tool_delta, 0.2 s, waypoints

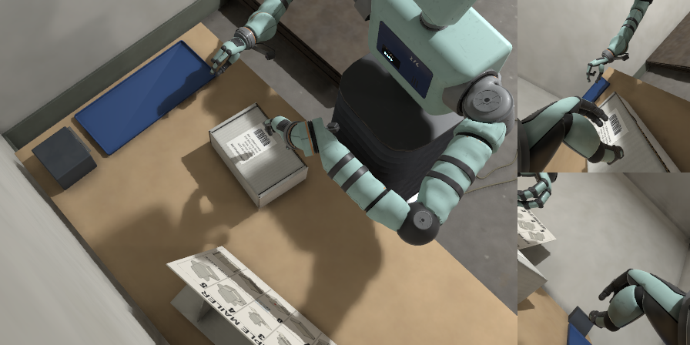R -110 1280 865, -59 50 -64, -34 -87 -36, 11, tips 12 23 104, 13 57 105, 5 37 62. L 64 1249 644, -4 100 3, 67 5 -74, 44, tips 13 -11 105, 18 -68 105, 3 -68 105. Base. Camera 2194, 1 92 40, 100 -1 0

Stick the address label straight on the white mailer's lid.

R501500500500500500499t500500500i500500500m500500500 L494558488505500491501t500501500i500500500m500500500 B500500500
